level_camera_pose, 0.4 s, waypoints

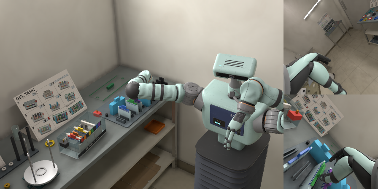R -122 1209 1874, -7 100 5, -81 -9 59, 28, tips 13 11 105, 13 67 106, 5 36 63. L 300 851 998, 0 100 0, 62 0 78, 81, tips 13 10 103, 18 -89 104, 3 -90 105. Base. Camera 2203, -2 54 84, 100 4 0
R470802718493600505419491559028t500500500i500500500m500500500 L575713499500600500562500578081t500500500i500500500m500500500 B500500500

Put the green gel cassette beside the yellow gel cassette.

R470807718493600505419491559028t500501500i500499500
